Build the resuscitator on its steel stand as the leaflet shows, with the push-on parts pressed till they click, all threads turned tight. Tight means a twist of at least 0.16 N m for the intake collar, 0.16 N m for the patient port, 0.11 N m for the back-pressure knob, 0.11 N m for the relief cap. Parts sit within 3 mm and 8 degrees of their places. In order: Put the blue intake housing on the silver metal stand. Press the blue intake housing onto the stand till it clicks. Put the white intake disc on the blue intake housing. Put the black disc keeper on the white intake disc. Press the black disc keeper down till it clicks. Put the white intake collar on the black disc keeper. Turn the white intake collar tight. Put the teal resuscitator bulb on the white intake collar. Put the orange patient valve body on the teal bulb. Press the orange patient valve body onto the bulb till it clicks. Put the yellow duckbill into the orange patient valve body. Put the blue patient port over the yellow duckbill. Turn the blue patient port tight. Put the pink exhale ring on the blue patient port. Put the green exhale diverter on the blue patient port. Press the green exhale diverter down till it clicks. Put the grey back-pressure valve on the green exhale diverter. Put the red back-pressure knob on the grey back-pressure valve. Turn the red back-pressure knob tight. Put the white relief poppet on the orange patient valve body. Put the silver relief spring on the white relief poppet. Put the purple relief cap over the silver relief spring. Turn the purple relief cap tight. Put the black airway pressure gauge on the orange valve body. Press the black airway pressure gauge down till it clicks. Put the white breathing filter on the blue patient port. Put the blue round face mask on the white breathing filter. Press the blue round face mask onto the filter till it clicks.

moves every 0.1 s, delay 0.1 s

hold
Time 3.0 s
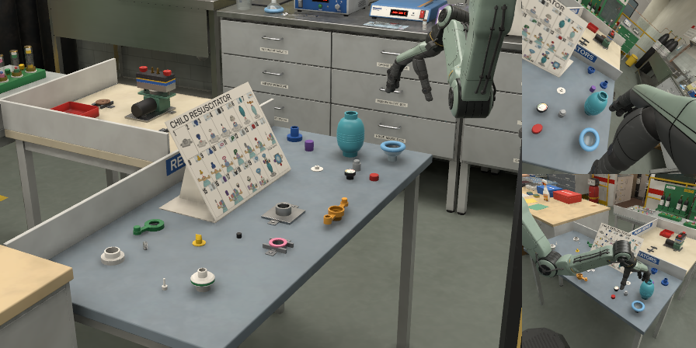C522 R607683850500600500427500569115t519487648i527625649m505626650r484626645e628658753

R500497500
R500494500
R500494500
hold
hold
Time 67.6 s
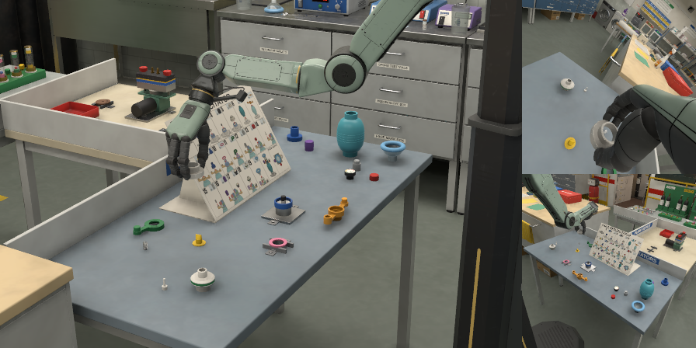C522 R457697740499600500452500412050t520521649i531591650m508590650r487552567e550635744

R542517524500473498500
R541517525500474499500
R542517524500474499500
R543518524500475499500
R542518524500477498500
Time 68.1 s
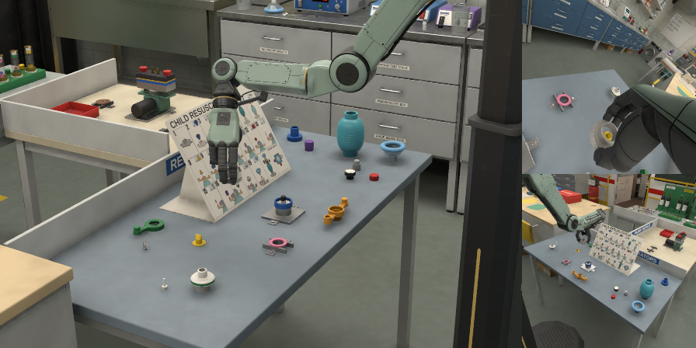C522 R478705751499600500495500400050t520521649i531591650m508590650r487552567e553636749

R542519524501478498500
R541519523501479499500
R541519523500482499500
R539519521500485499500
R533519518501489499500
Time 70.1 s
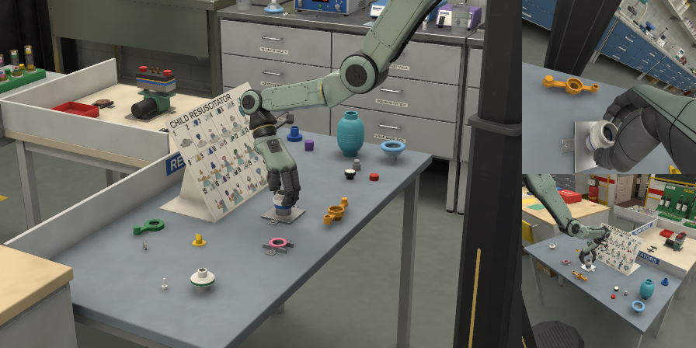C522 R510729768500600500541500409050t520521649i531591650m508590650r487552567e560639754

hold
R500500500
hold
Rm500491498
R500501500t501519497i498489498
R500501500500504500500t501518497m500492498
R500501501500522500500i498490498
R500501501500541500500t501517497
R500501500500550500500
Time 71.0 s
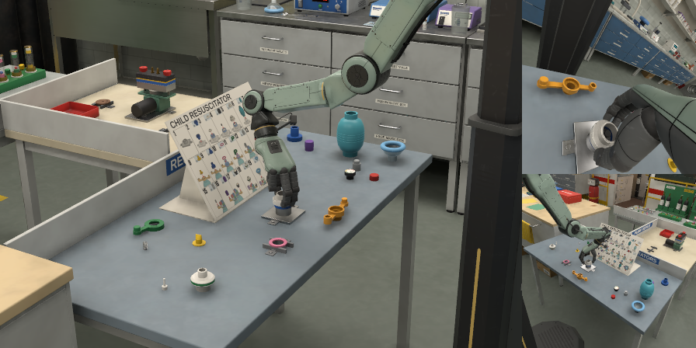C522 R510730768500600500527500404050t520521649i531591650m508590650r487552567e563640754

R501501500500552501500i499490499
R501501500500551501500m500493499
R501501500500550501500
R501501500500547501500
R501501500501543500500
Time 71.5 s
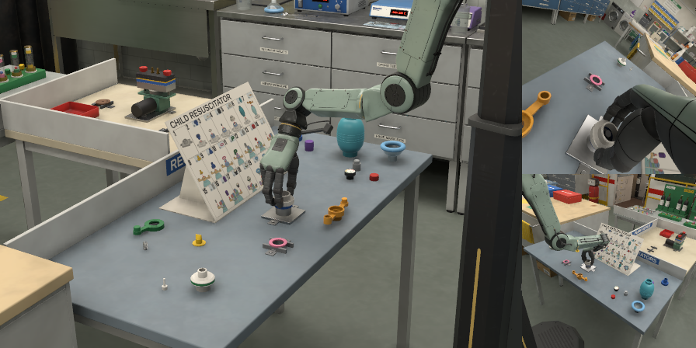C522 R510730769501600500438500422050t519521649i531590650m508590650r487552567e587650742

R500501500501539500500
R501501499501535501500
R501501499500532501500
R500501499500530501500
R500501499501526500500
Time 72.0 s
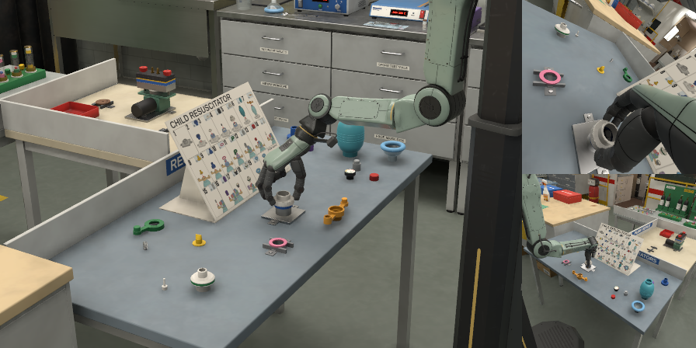C522 R510730769500600500402500481050t519521649i531590650m508590650r487552567e604652728

R501501499501522500500
R501501500500521500500t503517497
R501501499500521500500
R501501499500521500500
R501501499500520500500
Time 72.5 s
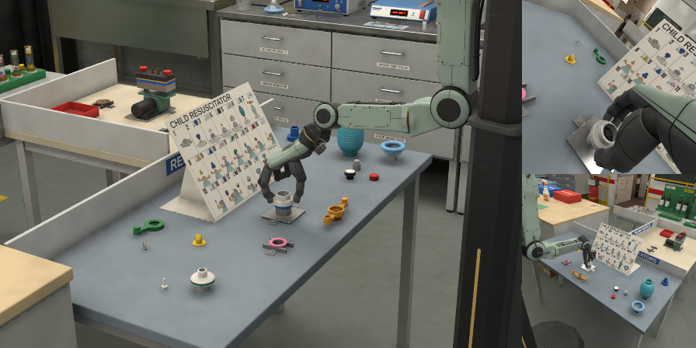C522 R510730769500600500403500525050t519521648i531590650m508590650r487552567e612652723

R500501499500520500500
R500501499500520500500
R500501499500520499500
R500501499500520499500
R500501499500521500500
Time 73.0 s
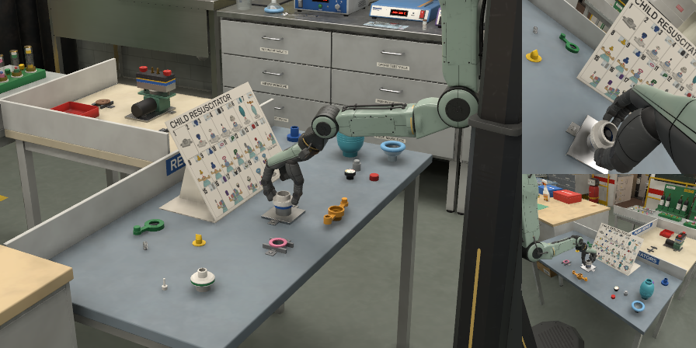C522 R510730769500600500420500559050t519521648i531590650m508590650r487552567e615651724

R500501499500522500500
R500501499500523499500
R500501499500524499500
R500501499500526499500
R500501499500530499500
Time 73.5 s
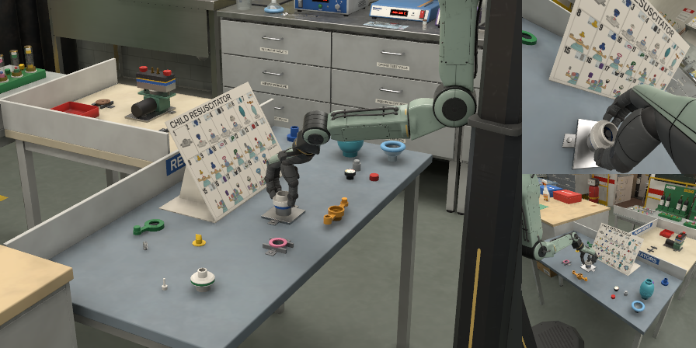C522 R510730769500600500451500587050t519521648i531590650m508590650r487552567e611652727

R499501499500533499500
R499501499500537499500
R499501499499541499500
R499501499499544500500t503516498m500492498
R499501499499547499500
